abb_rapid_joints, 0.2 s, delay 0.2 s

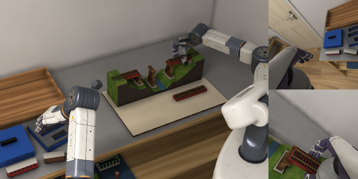R joints 107 79 -114 65 -100 51 -153, 550 -703 134, 0 0 -100, 81 -58 0, 41, tips 15 19 124, 24 75 125, 6 75 125, -10 42 57, -22 41 51. L joints 99 34 -62 91 66 -101 50, 605 156 369, 0 0 -100, -100 0 0, 96, tips 15 12 123, 21 -106 124, 4 -106 125, -13 -107 122, -28 -104 102. Torso joints 656. Base. Camera -33 927 1373, 34 -69 -64, -88 -47 3
T_ROB_R: MoveAbsJ [107.1,78.8,-113.7,65.2,-100.1,51.0,-152.8], vmax, fine, tool0;
T_ROB_R: g_MoveTo 41.1;
T_ROB_R: Set_thumb [15.2,19.1,124.2];
T_ROB_R: Set_index [24.0,75.1,125.5];
T_ROB_R: Set_middle [6.3,75.4,125.4];
T_ROB_R: Set_ring [-9.9,41.8,56.9];
T_ROB_R: Set_little [-22.0,41.3,51.1];
T_ROB_L: MoveAbsJ [98.5,33.6,-61.8,91.3,66.4,-101.0,49.6], vmax, fine, tool0;
T_ROB_L: g_MoveTo 96.0;
T_ROB_L: Set_thumb [15.0,12.0,123.1];
T_ROB_L: Set_index [21.1,-105.6,124.2];
T_ROB_L: Set_middle [4.0,-106.2,125.3];
T_ROB_L: Set_ring [-12.6,-106.9,121.5];
T_ROB_L: Set_little [-28.2,-104.4,102.2];
Set_torso [656.5];
Set_base [0.0,0.0,0.0];

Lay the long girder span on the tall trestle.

T_ROB_R: MoveAbsJ [108.2,79.2,-113.1,65.9,-100.8,52.5,-152.8], vmax, fine, tool0;
T_ROB_R: g_MoveTo 43.7;
T_ROB_R: Set_thumb [15.7,16.6,124.3];
T_ROB_R: Set_index [24.0,75.8,125.4];
T_ROB_R: Set_middle [6.3,75.9,125.3];
T_ROB_R: Set_ring [-9.9,40.2,61.9];
T_ROB_R: Set_little [-21.6,38.6,59.3];
T_ROB_L: MoveAbsJ [98.5,33.6,-61.8,91.3,66.4,-101.1,49.6], vmax, fine, tool0;
Set_base [0.1,0.1,0.0];
